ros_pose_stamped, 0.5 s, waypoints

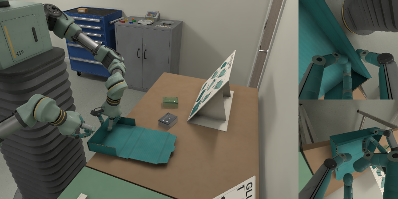R 430 -96 92, 24 55 -80, 33 73 60, 10, tips 0 0 147, 17 9 108, -17 10 109. L 434 43 27, -26 -1 -97, -97 -5 26, 12, tips 0 25 145, 6 -6 137, -5 -6 137. Base. Camera 926 -646 688, -32 79 -53, 92 38 1
right_pose: {position: {x: 0.4295, y: -0.0957, z: 0.0915}, orientation: {x: 0.199, y: 0.927, z: 0.310, w: 0.064}}
right_gripper: {position: 0.0100}
right_thumb: {thumb_x: 0.0000, thumb_y: -0.0002, thumb_z: 0.1466}
right_index: {index_x: 0.0168, index_y: 0.0094, index_z: 0.1082}
right_middle: {middle_x: -0.0170, middle_y: 0.0096, middle_z: 0.1085}
left_pose: {position: {x: 0.4336, y: 0.0431, z: 0.0266}, orientation: {x: 0.719, y: -0.683, z: -0.088, w: 0.094}}
left_gripper: {position: 0.0119}
left_thumb: {thumb_x: 0.0000, thumb_y: 0.0251, thumb_z: 0.1453}
left_index: {index_x: 0.0061, index_y: -0.0063, index_z: 0.1374}
left_middle: {middle_x: -0.0054, middle_y: -0.0058, middle_z: 0.1370}
base: {forward: 0.0000, left: 0.0000, turn_left: 0.000}

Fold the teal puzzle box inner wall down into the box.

right_pose: {position: {x: 0.4273, y: -0.0961, z: 0.0898}, orientation: {x: 0.221, y: 0.920, z: 0.316, w: 0.074}}
right_gripper: {position: 0.0102}
right_thumb: {thumb_x: 0.0000, thumb_y: -0.0004, thumb_z: 0.1471}
right_index: {index_x: 0.0169, index_y: 0.0094, index_z: 0.1088}
right_middle: {middle_x: -0.0169, middle_y: 0.0095, middle_z: 0.1086}
left_pose: {position: {x: 0.4299, y: 0.0436, z: 0.0222}, orientation: {x: 0.714, y: -0.677, z: -0.126, w: 0.131}}
left_gripper: {position: 0.0235}
left_thumb: {thumb_x: 0.0000, thumb_y: 0.0217, thumb_z: 0.1453}
left_index: {index_x: 0.0171, index_y: -0.0104, index_z: 0.1453}
left_middle: {middle_x: -0.0172, middle_y: -0.0099, middle_z: 0.1450}
